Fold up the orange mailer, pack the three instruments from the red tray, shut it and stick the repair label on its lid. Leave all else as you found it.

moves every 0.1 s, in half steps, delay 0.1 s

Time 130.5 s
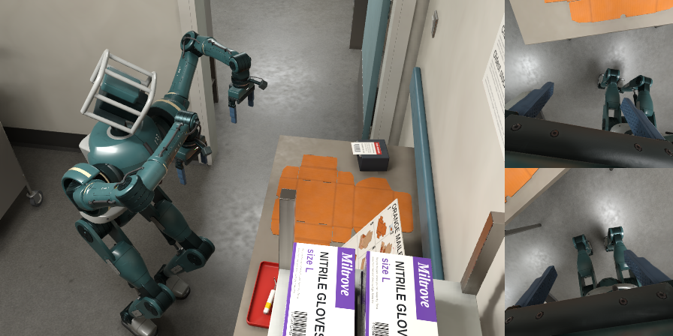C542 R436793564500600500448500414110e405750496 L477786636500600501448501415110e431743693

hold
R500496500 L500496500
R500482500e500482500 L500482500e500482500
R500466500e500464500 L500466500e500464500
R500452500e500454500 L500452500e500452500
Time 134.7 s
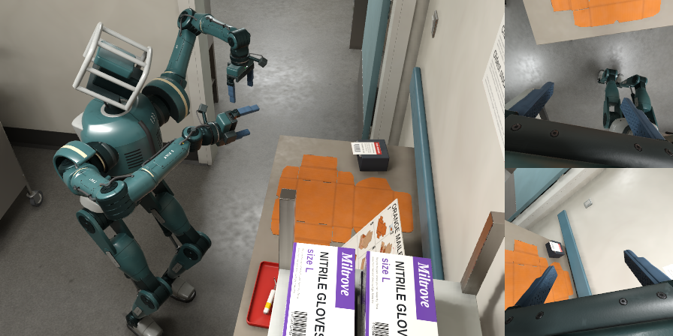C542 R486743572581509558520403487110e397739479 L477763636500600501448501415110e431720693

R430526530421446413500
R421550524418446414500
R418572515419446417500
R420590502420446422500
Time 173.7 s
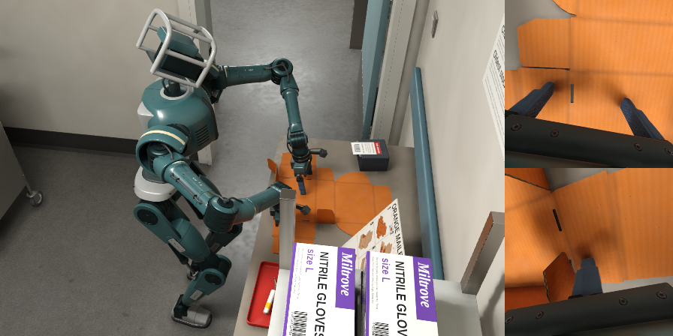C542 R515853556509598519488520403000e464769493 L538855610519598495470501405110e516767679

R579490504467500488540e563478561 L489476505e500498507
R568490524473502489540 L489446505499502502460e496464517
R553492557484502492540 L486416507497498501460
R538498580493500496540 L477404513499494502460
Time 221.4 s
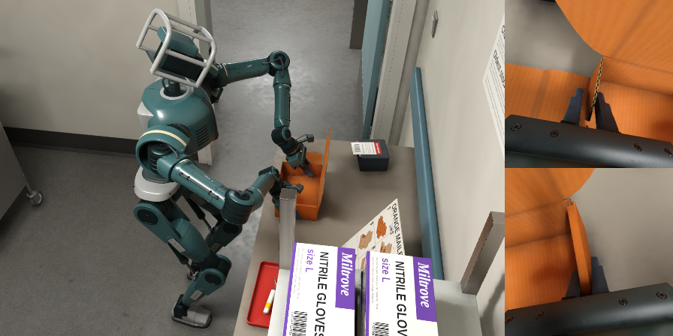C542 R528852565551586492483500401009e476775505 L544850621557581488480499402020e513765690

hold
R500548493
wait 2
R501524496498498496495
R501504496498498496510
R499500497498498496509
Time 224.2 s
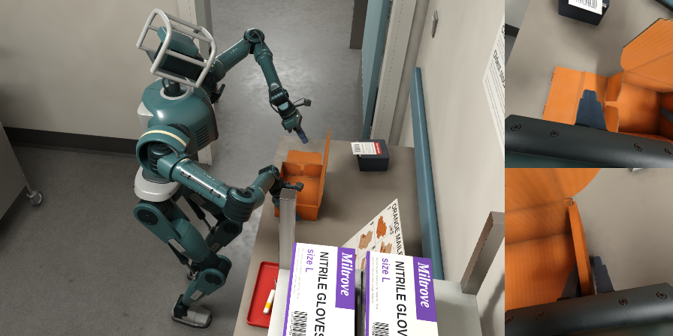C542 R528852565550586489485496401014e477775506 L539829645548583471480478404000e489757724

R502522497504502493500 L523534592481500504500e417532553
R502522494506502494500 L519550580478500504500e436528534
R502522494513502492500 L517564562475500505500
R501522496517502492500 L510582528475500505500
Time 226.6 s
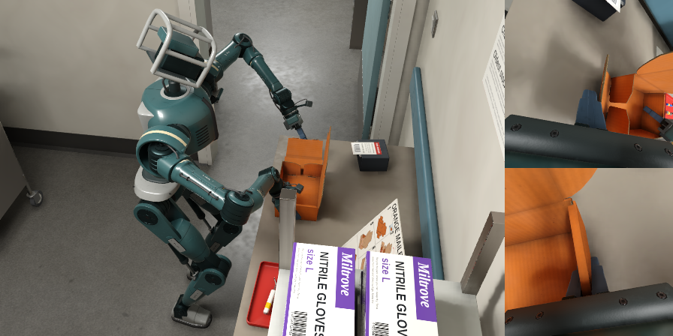C542 R528852565551586493484501401009e475775504 L540836650543574448483450415000e475767734

L501466452500500500534
L503482452
R501522496496500495500 L505498453500500500531
L506510456
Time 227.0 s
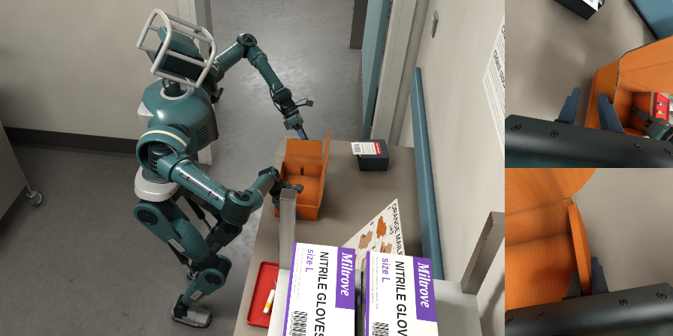C542 R528852565551586492484501401009e475775504 L540830640544574448483450415035e480766731

L506514463500500500527
L503514466
L501514469499500502515
L499518473
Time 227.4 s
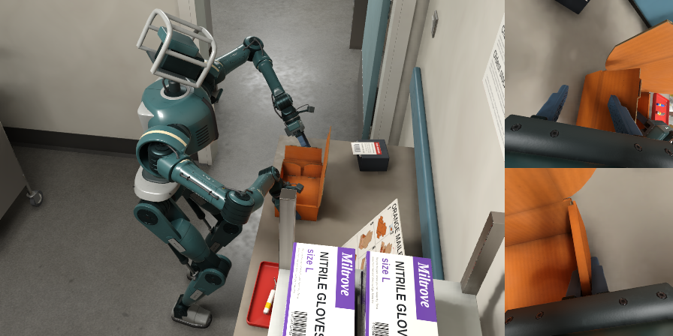C542 R528852565550586492484500401009e476775505 L540832632544573448483450415070e487767726

L498518474497500501494
L496516473494500501500
L495514468496500502483
L493514467
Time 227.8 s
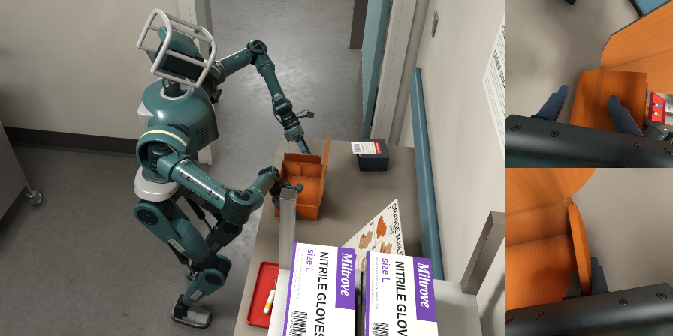C542 R528852565550586492484500401009e476775505 L540834627544571445483447417062e490770723

L494514469502500501486
L494510472504502501500
L494512477510502499496
L494512479521502497500
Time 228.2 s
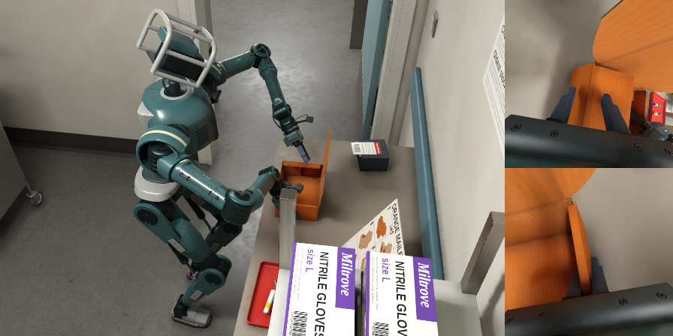C542 R528852565550586491484500401009e476775505 L539836622544572447483448416041e494772720

L495516482529502496500
L498518489534502496500
L499522494535500494500e539490449
L498524496535500494500e537490448
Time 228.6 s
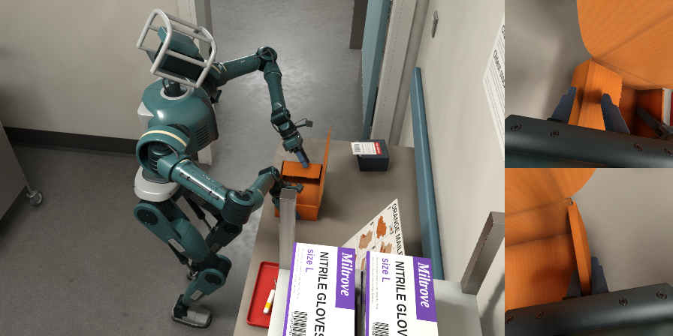C542 R528852565550586492484500401009e476775505 L538838619546580461481466408042e501772712

L498528496535500494500e536494442
L498530499532500495500
L502534504532500495500
L502534504527500496500
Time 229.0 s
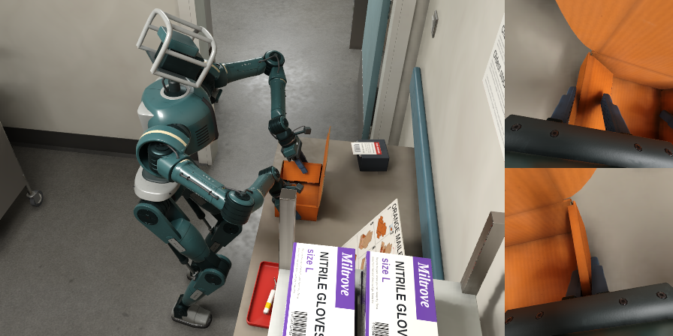C542 R528852565550586492484500401009e476775505 L538843618551584479480488403042e508770701

L501534506518500498496
L503536509510500499500
L504538512504500501495
L503528509
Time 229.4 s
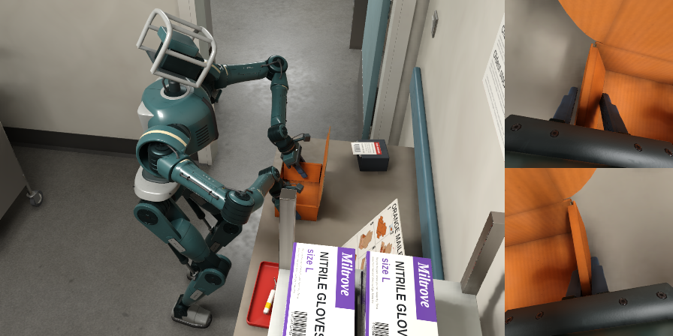C542 R528852565550586492484500401009e476775505 L538849619552585488480499402035e511773695

L502514508502500501488
L503506509
L506502516504498501472
L506500516
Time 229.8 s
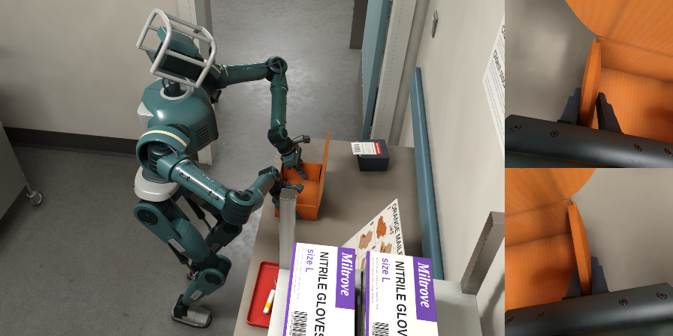C542 R528852565550586492484500401009e476775505 L538851619552585487479498402024e510774695

L507500512
L504500505
hold
hold
L503508499499502502497
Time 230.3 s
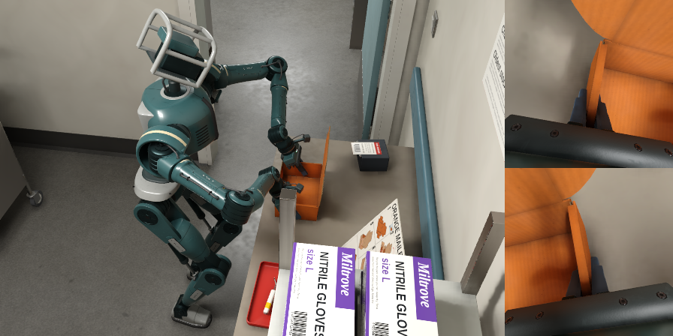C542 R528852565550586492484500401009e476775505 L538850621552585490481501402009e510773695

L503514499
L503522499
L503528499499502502507
L503536499
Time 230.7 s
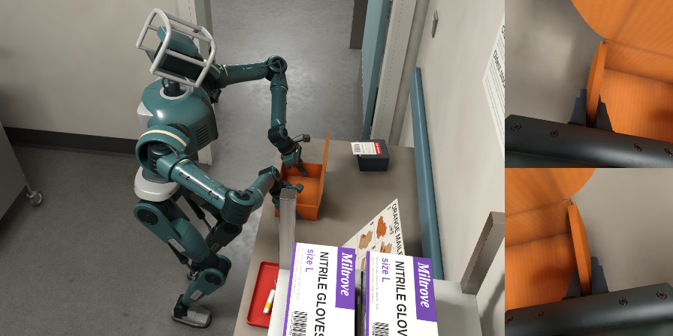C542 R528852565550586492484500401009e476775505 L538851621552585490481501402010e510774695

L501538498499502502507
L501538498
L503540499
L503538499
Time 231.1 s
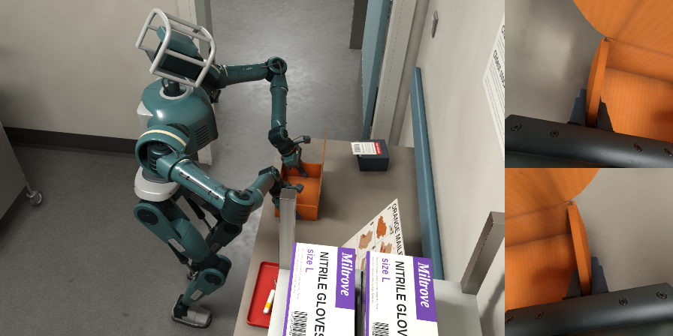C542 R528852565550586492484500401009e476775505 L538852621552585491481500402010e510775695

L503538499
hold
hold
hold
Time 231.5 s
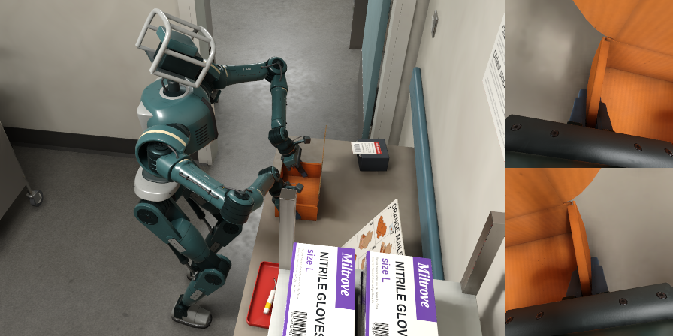C542 R528852565550586492484500401009e476775505 L538852621551585491482501402010e511775694

R502524494 L500518500498504499490
L496502502499504497515
L496498502
hold
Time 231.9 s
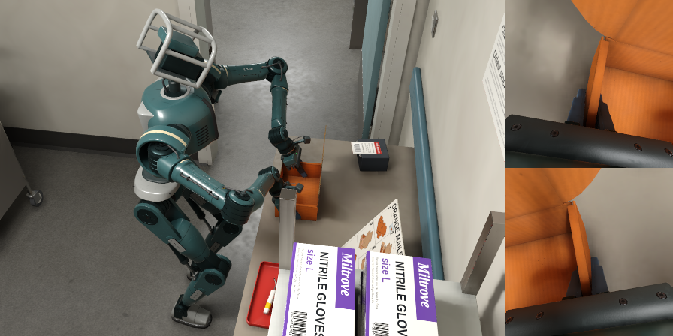C542 R528852565550586492484500401009e476775505 L537852621551586491481501402018e510774695

hold
L500496500
L497462501498500499500
L496422502
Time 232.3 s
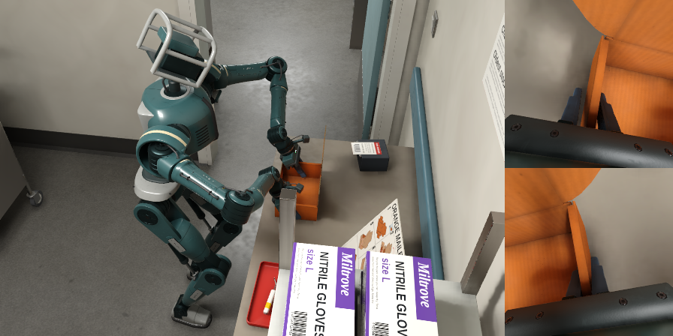C542 R528852565550586492484500401009e476775505 L537851622552585490480501402025e510774696

L499402509
L502406518497502501500
L519426539489502505500
L536446558479500510500e441472588
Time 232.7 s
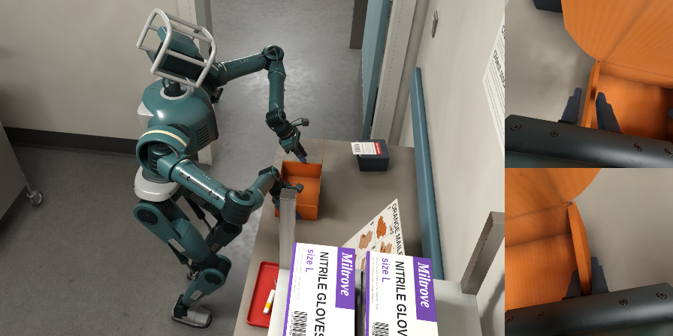C542 R528852565550586492484500401009e476775505 L537831625552585488480498402025e508765702

L551464568473500511500e431484589
L562478563473502511476
L578488535473502511500
L593494505473500511500
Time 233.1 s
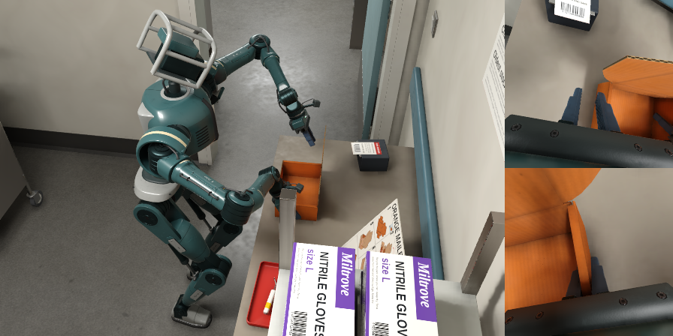C542 R528852565550586492484500401009e476776505 L547825638545585472480479404019e495761719

L600498480480500508500
L592500467485500504500
L554500452479500506500
L511504445472502506500e513510484
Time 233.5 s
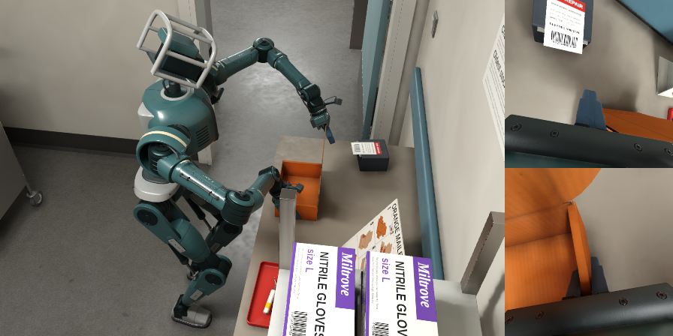C542 R528852565550586492484500401009e476776505 L566824634540582460481465408000e499763715

L481504456486510496500e503506499
L467504478507516486500e496498507
L462504499519520479500e488492514
L457504510520522477500
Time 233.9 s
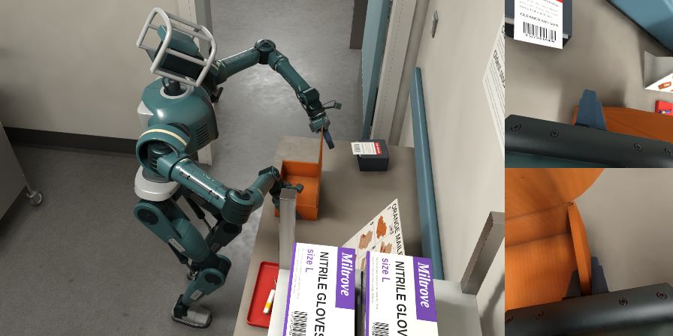C542 R528852565550586492484500401009e476775505 L562824627540578452472461412000e500764713

L453504509522522478500
L448504502521522480500
L448504492521522480500
L452504485522520478500
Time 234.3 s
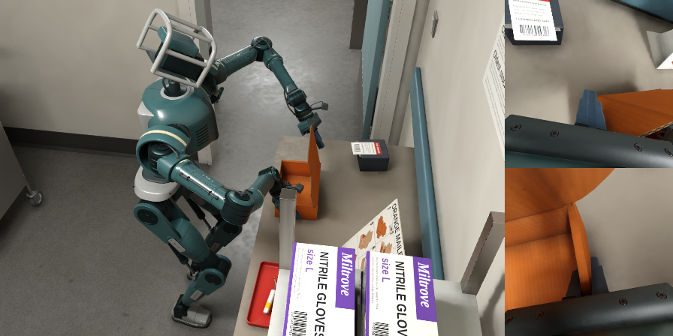C542 R528852566551586493486501401009e475775504 L551824628545578457453479414000e496763717

L460508478522520478500
L465512469519518482500
L475512462512504489500
L487506455505486496500
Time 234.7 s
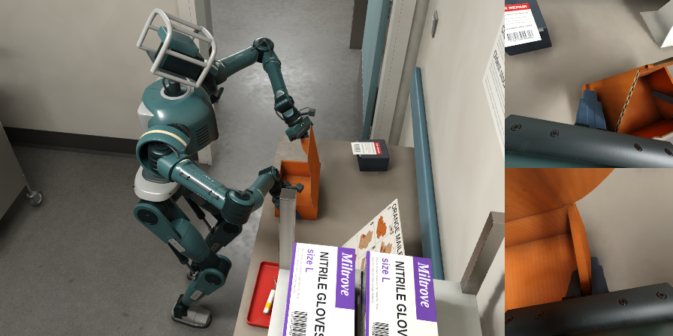C542 R528852566551586493486500401009e476775505 L543825623551577461441499419000e498763716

L496504449500476500500
L507506447501474503500
L517506449499472504500
L527504456498472503500
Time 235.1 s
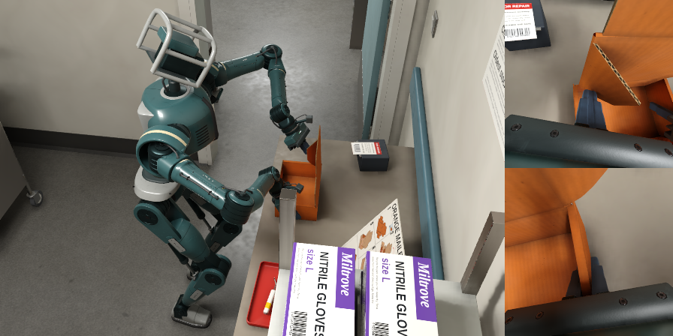C542 R528852565550586492484500401009e475775505 L543825614558576472455501410000e506765704

L533504465499476502500
L536504471499480502500
L537502481499488502500
L534502489
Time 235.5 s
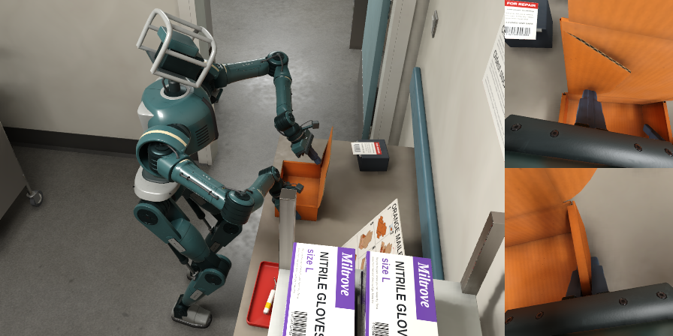C542 R528852565550586492483500401009e476775505 L550825608561577481471500404000e512766692

L522502496
hold
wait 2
L506504499
hold
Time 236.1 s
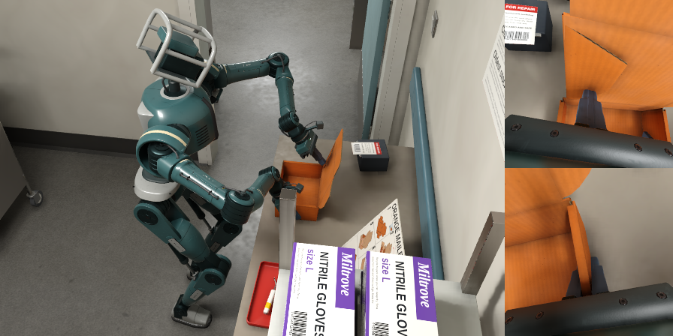C542 R528852565550586491483500401009e476775505 L553825607561577481471500404000e513766690

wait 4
L503504499
L488504504e500492500
L473504508e497492508
L466502516500504500500
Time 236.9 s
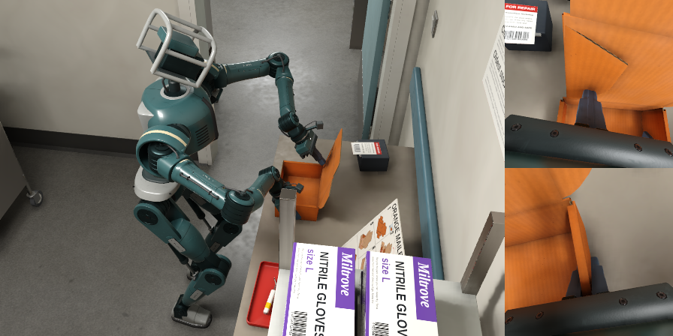C542 R528852565550586491483500401009e476775505 L552825607561577481471500404000e513766690

L466504523500512500500
L468504529502516501500
L475504534502518501500
L485502540500516500500
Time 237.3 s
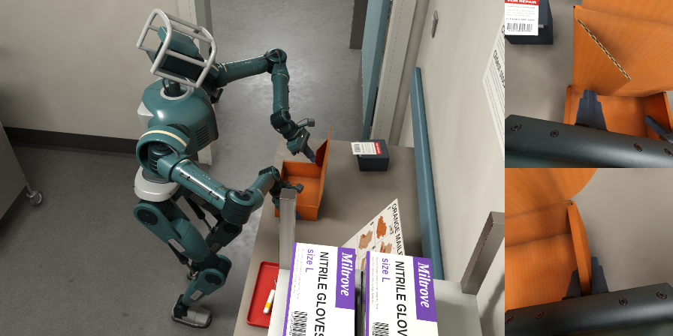C542 R528852565550586491483500401009e476775505 L544825612560577477465500406000e510765697

R501522496 L495502547500514500500
R501514496 L506502549500510500500
R498504496499498494515 L511502548501504503540
R498502496 L505508539501496513540
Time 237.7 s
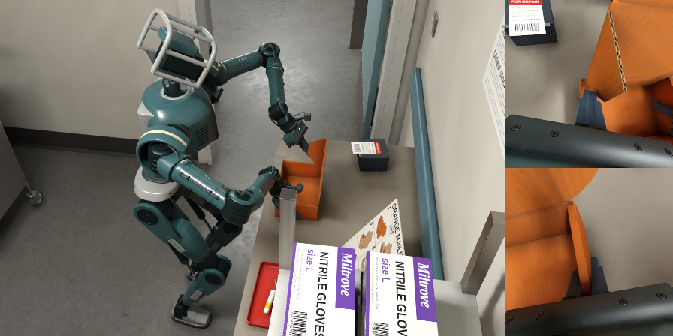C542 R528852565550586492483500401009e476775505 L542825621558576471455500411000e503765709

R497496498 L493514532502492526540
R496466499 L488516526502492533540
R494426498 L486516524502492533540
R494402494 L483516525502492533540
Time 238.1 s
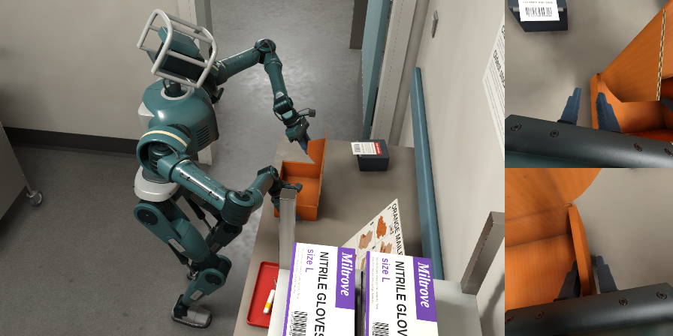C542 R527849565551585491484500401024e475774504 L542828628546585474459494409030e500763714

R493406481503500499500 L485516526502492533540
R499422458512500501500 L485514526504492534540
R507440435522500500500 L484514523504492534540e501492498
R517460420528500502500 L485518519502492533540e504494493
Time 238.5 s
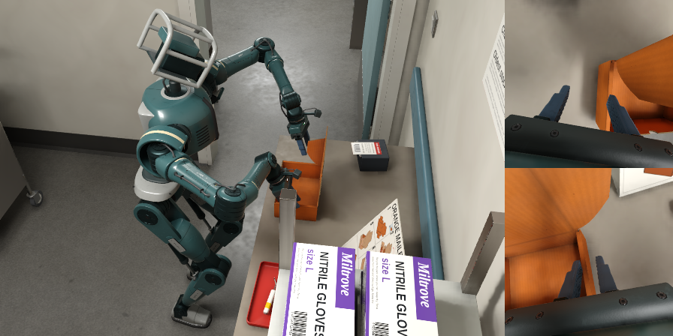C542 R526830561552585494484503401024e469764497 L538831634526594478467487406066e499762715

R531474422531500501476 L488522514502492533535
R557486440529498500500e452500471 L490526508502492533500
R580494462527498499500e495504497 L492526502503492531500
R596498482522500500500e533506519 L494518501501494520500
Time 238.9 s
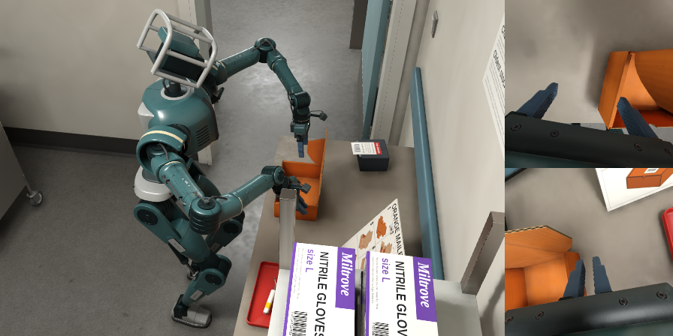C542 R533823546551585512485523404009e454762485 L536835637505598481476482404102e500762713

R594500496516500501500 L499508502
R565500524521500497500 L499512502
R532500546531500494500 L500516500
R509502537522500496500 L500520500
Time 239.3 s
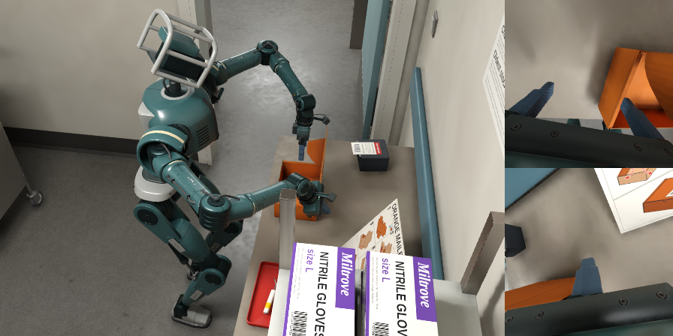C542 R551823545551582525485538409000e461764490 L535838637496598481481481404110e502764711

L500520500
L500520500
L501520503502500501500
L501520503
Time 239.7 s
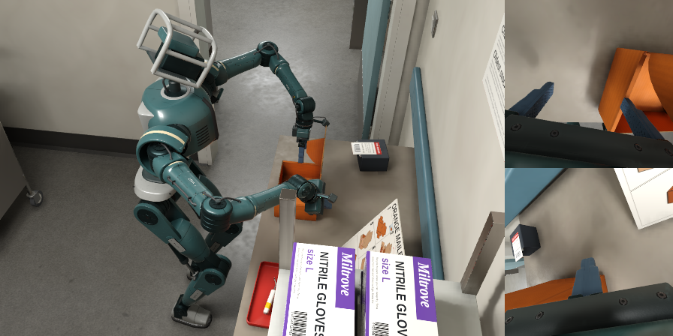C542 R552823550553578533486547413000e461766490 L535840637497598480480479404110e502765711

hold
hold
hold
hold
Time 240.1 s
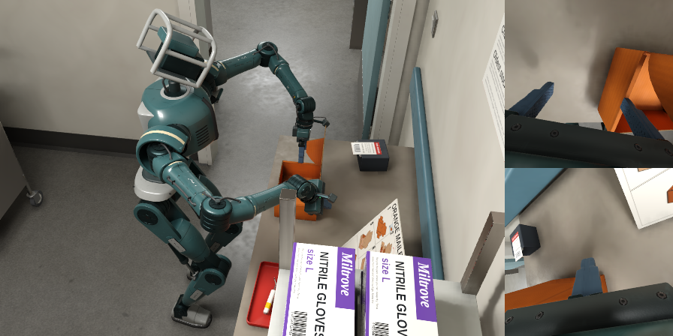C542 R552823550553578533486547413000e461766490 L535841637496597478480477405110e502766711

hold
R503502499
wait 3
R486502514489490495500 L501524503
R468502527481480489500 L501530503
R457502524474476488500
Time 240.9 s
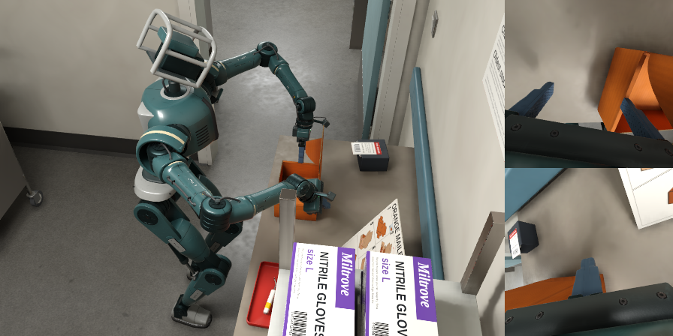C542 R550823551554578532491543410000e461766490 L535841637496597477480477405110e502766711

R456504512474478488500 L499530504
R453502512473478487500
R452502518473478487500
R456502526473478487500
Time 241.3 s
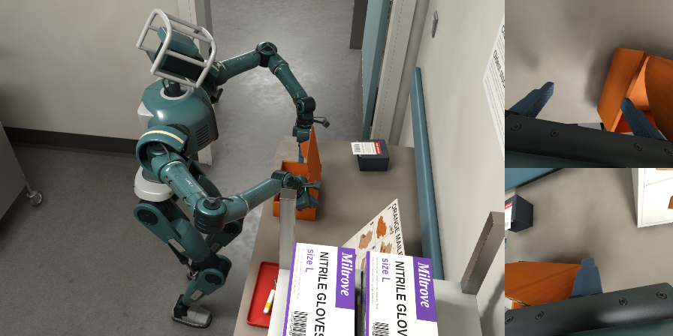C542 R540823554557578526510525404000e457764487 L535841636496597476480475405110e501766712

R463502530474478488500e503488502
R471506536474478488500
R479510542476482489500
R491512547483498493500
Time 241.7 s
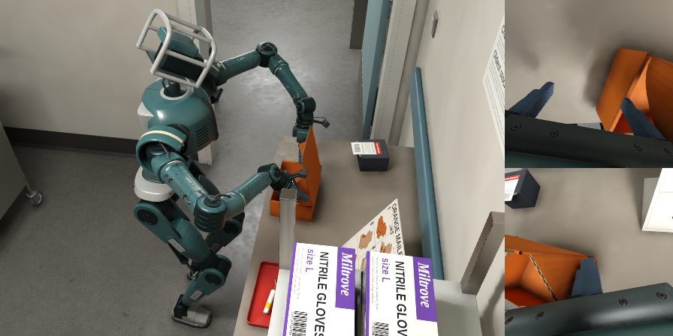C542 R532823561562576520527503404000e459763489 L535841636496597476480475405110e501766712

R500508550494514498500
R513508557501520503500
R525508555502524504500
R538506540501528503500
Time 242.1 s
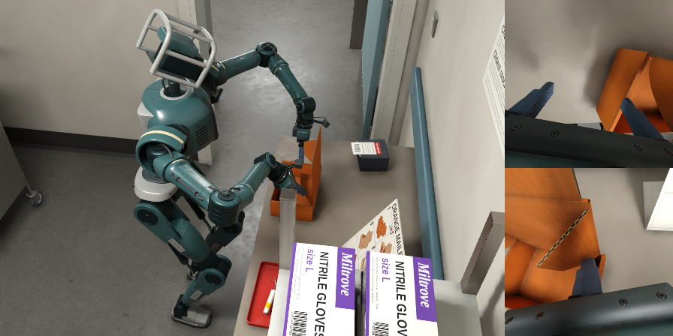C542 R533824569564576510516499401000e467765495 L535841636496597476480475405110e501766712

R543502529502528501500
R544502520502524501500
R544502510500520500500
R541502503500512500500
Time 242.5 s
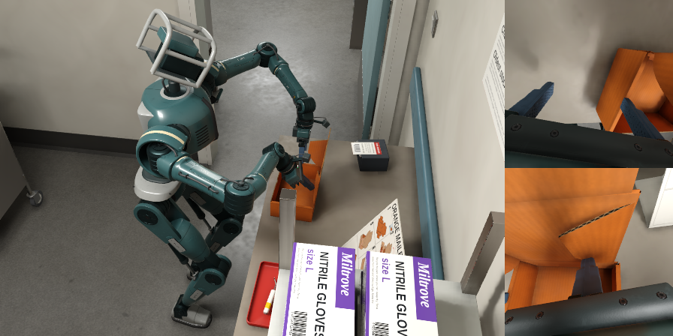C542 R540824575564577498498500400000e477766506 L535841636496597475480475405110e501766712

R536502497
R522502496
hold
hold
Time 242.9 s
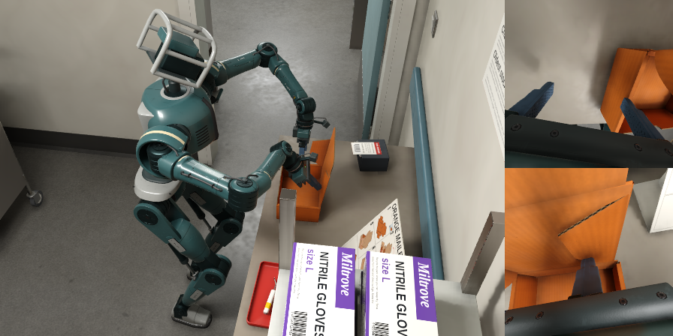C542 R546824575564577496494500400000e480766510 L535842636496597476481476405110e501766712

R503502499
hold
hold
R504504501
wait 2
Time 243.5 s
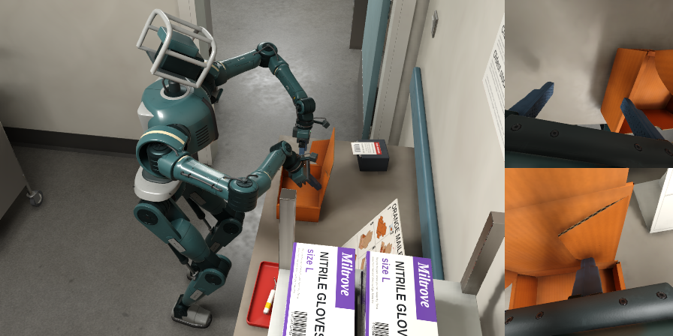C542 R546824575564577496494500400000e480767510 L535842636496597476480476405110e501766711

hold
L498528506
L498532506
L497532508
hold
